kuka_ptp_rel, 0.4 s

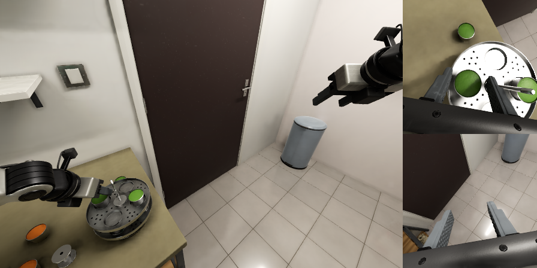R joints 73 78 -39 114 68 -91 -138, 469 -416 406, 69 -18 -70, -26 -97 0, 57. L joints 98 66 -118 117 56 -50 -122, 478 270 137, 51 -8 -85, -14 -99 0, 57. Torso joints 468. Base. Camera 129 -13 543, 84 -12 -53, -14 -99 0

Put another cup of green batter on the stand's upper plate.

L: PTP_REL {A1 -2.48, A2 -3.64, A3 4.05, A4 -6.25, A5 -9.63, A6 6.83, A7 4.53}
L: GRIP(64.1)
